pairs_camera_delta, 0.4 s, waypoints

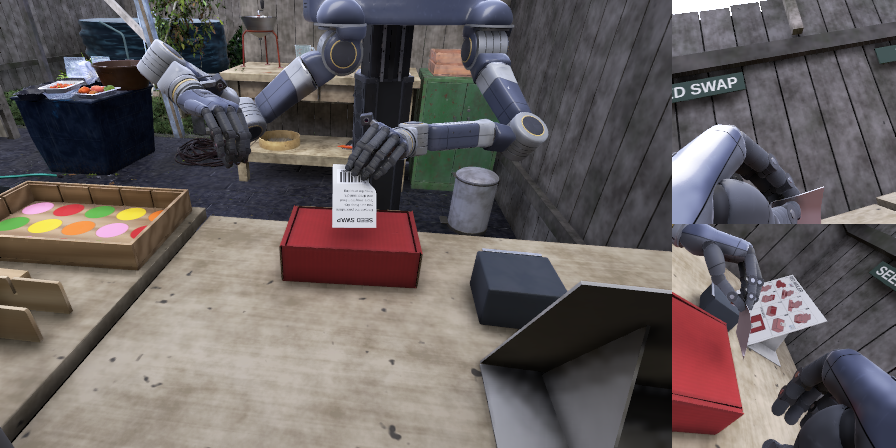R -186 -121 703, 24 96 13, 78 -11 -61, 21, tips 15 29 125, 21 64 125, 4 64 125, -13 65 121, -27 68 109. L 31 -99 681, -62 71 -34, -1 43 90, 0, tips 15 -41 123, 21 -52 125, 4 -52 126, -12 -48 121, -27 -49 109. Base. Camera 445, 2 -87 -49

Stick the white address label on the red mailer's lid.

R: position x=+0 y=+0 z=+0 grip=+1 thumb thumb_x=+0 thumb_y=+0 thumb_z=+0 middle middle_x=+0 middle_y=+0 middle_z=-1 ring ring_x=+0 ring_y=+0 ring_z=+0 little little_x=+0 little_y=+1 little_z=+0 | L: position x=-17 y=-2 z=+6 rotation rx=+1.0 ry=-1.6 rz=+0.0 thumb thumb_x=+2 thumb_y=-9 thumb_z=-4 index index_x=-1 index_y=+8 index_z=-3 middle middle_x=+0 middle_y=+4 middle_z=-2 ring ring_x=+0 ring_y=+1 ring_z=+0 | base forward=+0 left=+0 turn_left=+0.0
